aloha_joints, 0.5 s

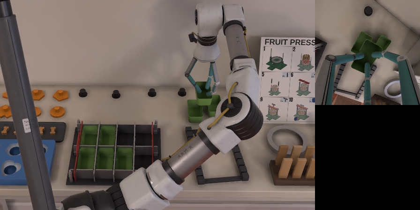R joints 30 126 -4 73 -60 100 -90, 508 -602 964, -1 -7 -100, -31 -95 7, 24, tips 0 -17 199, 17 9 199, -16 9 198. Torso joints 69. Base. Camera -563 -7 1980, 69 -27 -67, -34 -94 3
[0.527, 2.202, -0.071, 1.267, -1.041, 1.749, -1.565, 0.14, 0.000, -0.017, 0.199, 0.017, 0.009, 0.199, -0.016, 0.009, 0.198, 0.069, 0.000, 0.000, 0.000]

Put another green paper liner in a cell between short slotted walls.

[0.630, 2.270, -0.003, 1.657, -0.931, 1.701, -1.190, 0.19, 0.000, -0.023, 0.200, 0.020, 0.014, 0.200, -0.019, 0.013, 0.199, 0.069, 0.000, 0.000, 0.000]
